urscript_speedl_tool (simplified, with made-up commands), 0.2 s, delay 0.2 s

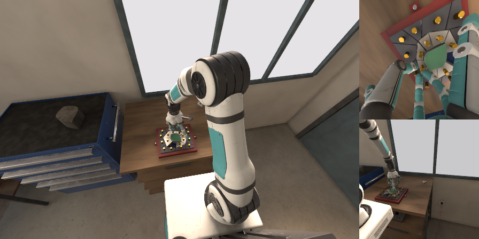R -27 720 499, 2 100 -2, -93 1 -36, 16, tips 0 -16 147, 112 -36 130, 10 13 147, -9 13 147, -111 -36 131. Base. Camera 804, 0 79 62, 100 0 0

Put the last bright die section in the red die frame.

speedl(in_tool([-0.154, -0.232, 0.000, 0.00, 0.00, 0.00]), a=5)
rq_move(229)
set_thumb([0.000, 0.000, 0.000])
set_index([-0.005, -0.001, 0.006])
set_middle([0.000, 0.000, 0.000])
set_ring([0.000, 0.000, 0.000])
set_little([0.000, 0.000, 0.000])
set_base([0.000, 0.000, 0.00])
